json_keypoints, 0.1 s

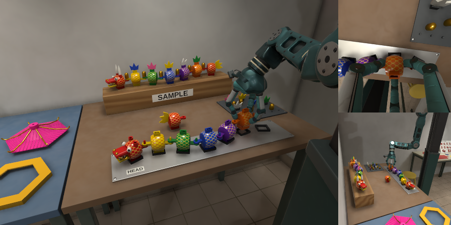R 345 100 855, -1 0 -100, 9 -100 0, 44, tips 0 -32 152, 27 15 152, -25 15 153. Base. Camera -263 226 1187, 86 19 -47, 19 -98 -5
{"arm": {"points": [345.7, 99.2, 974.6, 342.0, 131.7, 854.7, 347.9, 67.5, 854.4], "thumb": [0.0, -31.5, 152.2], "index": [26.5, 15.3, 152.4], "middle": [-25.5, 14.7, 152.5]}, "base": [0.0, 0.0, 0.000]}

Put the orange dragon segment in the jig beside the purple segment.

{"arm": {"points": [345.6, 99.3, 964.7, 342.6, 124.2, 844.8, 347.1, 75.1, 844.6], "thumb": [0.0, -21.7, 149.2], "index": [17.5, 5.3, 148.4], "middle": [-19.5, 7.7, 149.7]}, "base": [-0.1, 0.0, -0.001]}
